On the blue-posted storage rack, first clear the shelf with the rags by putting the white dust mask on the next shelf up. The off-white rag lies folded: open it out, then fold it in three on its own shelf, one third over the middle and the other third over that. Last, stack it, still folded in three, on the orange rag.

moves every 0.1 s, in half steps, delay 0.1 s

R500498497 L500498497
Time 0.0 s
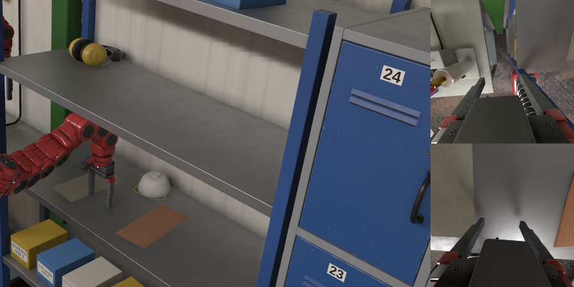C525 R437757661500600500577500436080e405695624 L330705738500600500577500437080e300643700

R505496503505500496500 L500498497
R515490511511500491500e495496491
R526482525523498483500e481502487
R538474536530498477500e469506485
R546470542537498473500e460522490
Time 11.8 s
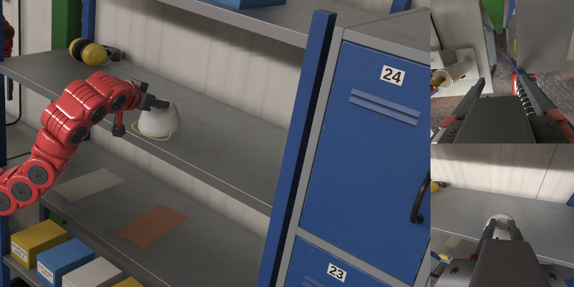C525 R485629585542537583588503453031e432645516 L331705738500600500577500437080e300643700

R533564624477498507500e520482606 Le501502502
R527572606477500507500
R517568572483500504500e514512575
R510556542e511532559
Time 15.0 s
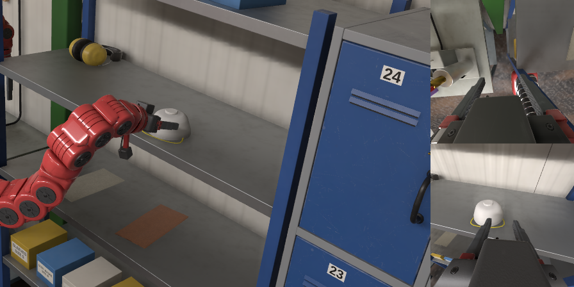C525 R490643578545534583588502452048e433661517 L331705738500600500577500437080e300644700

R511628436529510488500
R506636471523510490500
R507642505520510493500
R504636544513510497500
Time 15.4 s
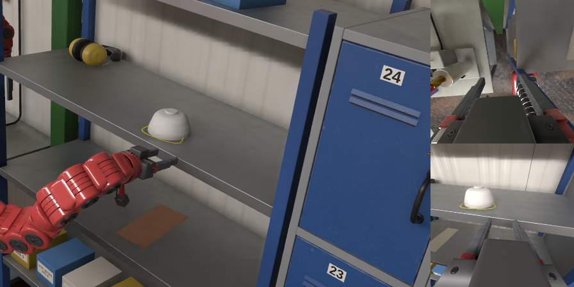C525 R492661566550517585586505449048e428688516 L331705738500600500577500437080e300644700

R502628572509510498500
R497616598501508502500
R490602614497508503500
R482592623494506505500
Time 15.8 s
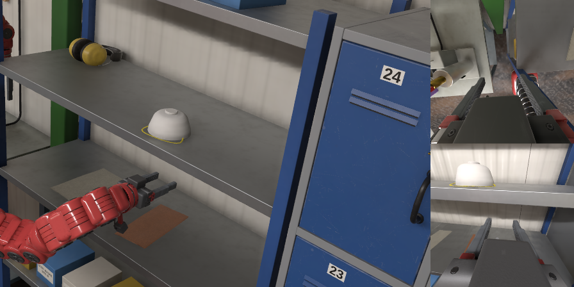C525 R493681574555511583583506445048e423708531 L331705738500600500577500437080e300644700

R476584626492506507500
R467580631489504509500
R462574630488502510500
R453574633486500512500
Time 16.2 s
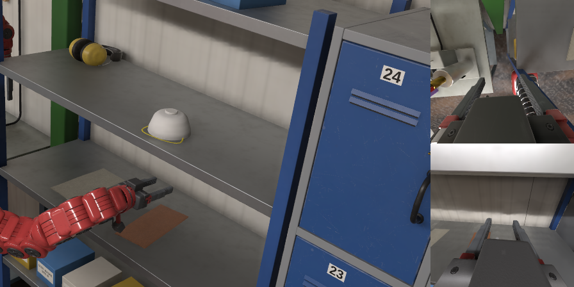C525 R491695593557515581581507442048e417718549 L331705738500600500577500437080e300644700

R447568632484500512500
R442566632482500513500
R436564628482500513500
R432560627482500513500
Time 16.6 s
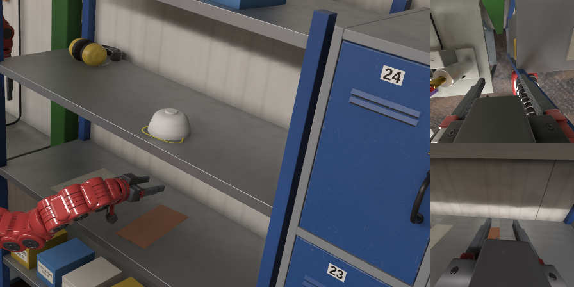C525 R484706613556525579580507441048e410723564 L331705738500600500577500437080e300644700

R427560623480500514500
R423558622480498514500
R417558619479498515500
R410558617479498515500
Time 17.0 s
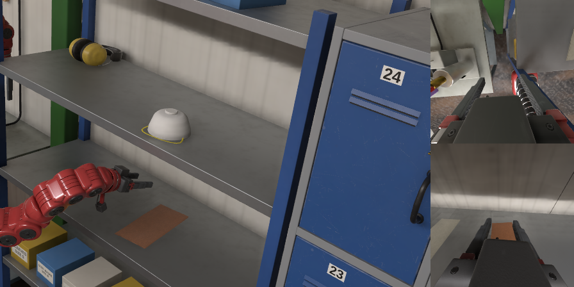C525 R473715632554537576580507440048e402725576 L331705738500600500577500437080e300644700

R405556613479500515500
R398552609479500515500
R393546602479502513500
R386542595479502513500
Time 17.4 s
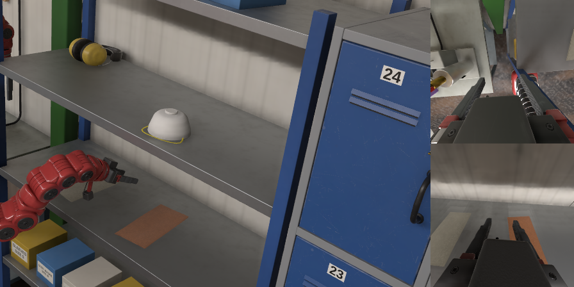C525 R460724650550549571579507440048e394726587 L331705738500600500577500437080e300644700

R380538590479502513500e432494574
R373534583479502513500e426492577
R367532575479500513500e422490575
R362530566481500511500e423490566
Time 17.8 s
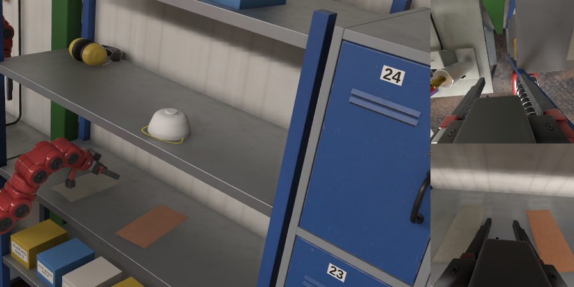C525 R443731664547560565578505438048e385725597 L330705738500600500577500437080e300644700

R358526559481500511500
R353522553481502511500
R350520547481502511497
R349514542481502511500e402478563
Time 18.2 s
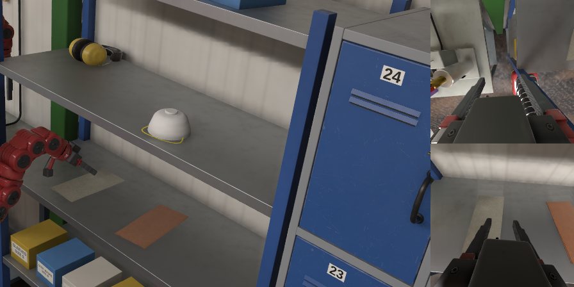C525 R422736674544569558578503437048e373724606 L330705738500600500577500437080e300644700

R353512537481502511496e383472566
R367508530482500510500e376470562
R389508521485500507500e386470548
R427506510e420480529
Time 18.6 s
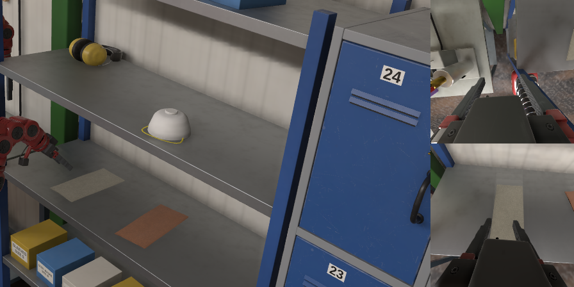C525 R400738681541576551577502436048e357720616 L330705738500600500577500437080e300644700

R459502504494500502500
hold
hold
hold
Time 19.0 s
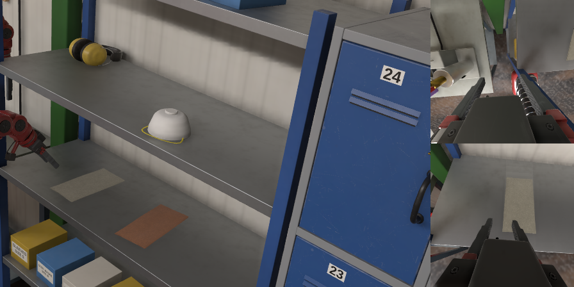C525 R391739683539579547577500436044e347718619 L330705738500600500577500437080e300644700

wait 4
R502498496
R505496496
R506496495
hold
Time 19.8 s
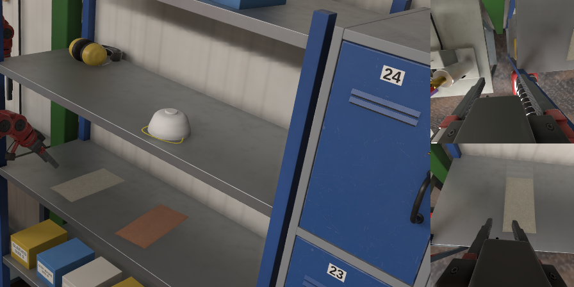C525 R391739682539579547577500436044e347718619 L330705738500600500577500437080e300644700

hold
hold
hold
R513516510496500495495e492502509
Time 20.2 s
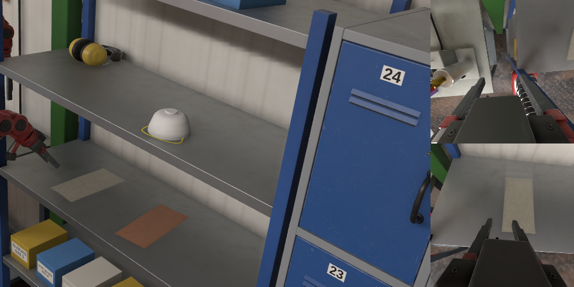C525 R392739682539579547577500436044e347718619 L330705738500600500577500437080e300644700

R528534523491500489487e486502520
R548560543484500482500e485504531
R558574558482500476480e500510540
R563582564481498472500
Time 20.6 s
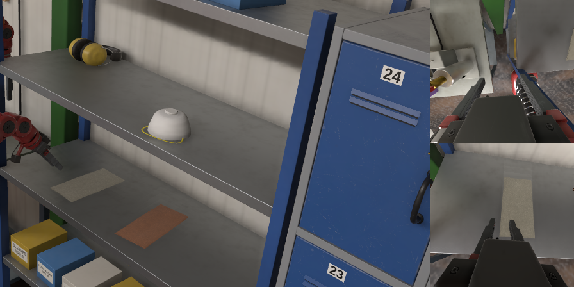C525 R396744686543579543576493436025e346718621 L330705738500600500577500437080e300644700

R561580561482498473500
R550566546
R535552528494498490500
R520534511
